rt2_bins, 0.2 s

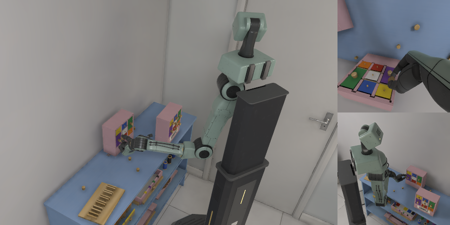R 488 384 156, 100 8 -5, -6 8 -100, 5, tips 19 38 149, 21 71 150, 8 54 76, -14 52 67. Base. Camera -850 931 1375, 69 -44 -57, -49 -87 8

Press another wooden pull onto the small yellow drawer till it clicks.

0 129 125 131 107 120 148 255 128 128 128 128 128 128 128 128 128 128 128 128 128 128 128
